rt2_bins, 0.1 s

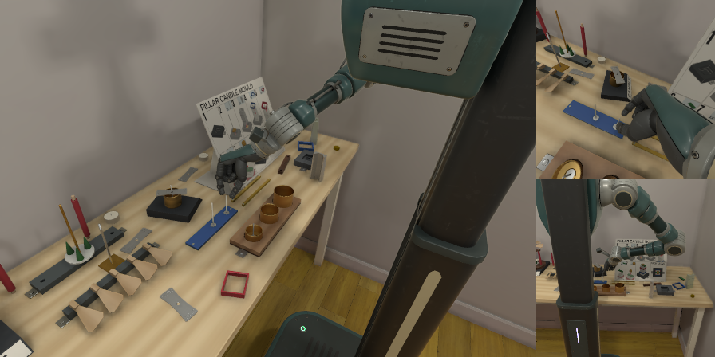R 373 -34 71, -1 38 -92, 100 4 0, 6, tips 15 32 125, 16 62 126, 7 43 74, -10 40 66, -21 39 59. Base. Camera 0 478 530, 38 -75 -55, -87 -48 5

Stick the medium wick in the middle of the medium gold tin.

0 128 130 126 128 128 128 240 128 128 128 128 128 128 128 128 128 128 128 128 128 128 128 128 128 128
